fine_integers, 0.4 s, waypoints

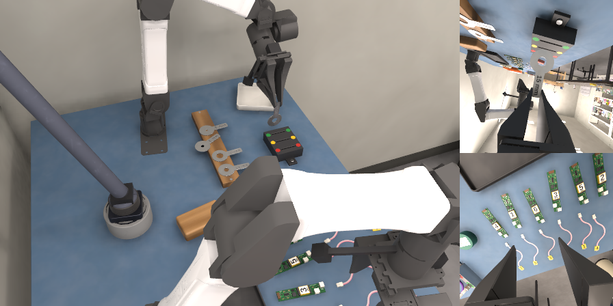R 397 -293 121, -1 2 -100, 3 100 2, 75. L 380 210 122, 15 -88 -45, 98 19 -4, 14. Camera 138 -543 740, 11 69 -71, 99 -16 0
39740,-29261,12091,-508,-31299,-375,7500,38000,20979,12244,13521,16853,-8790,1397

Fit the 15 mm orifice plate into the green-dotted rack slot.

39740,-29260,12090,-507,-31299,-375,7500,38539,20793,11830,13625,16295,-8654,408
